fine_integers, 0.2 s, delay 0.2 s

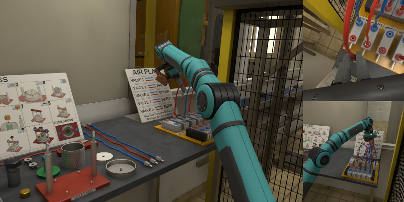R 748 -581 180, -40 -28 -87, -47 88 -6, 12. Base. Camera 70 540 402, 60 -76 -22, -78 -63 4
74777,-58055,18044,6279,-25773,2494,1163,0,0,0

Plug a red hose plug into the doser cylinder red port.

70186,-61609,11848,6201,-23690,2777,42,6,-1,0
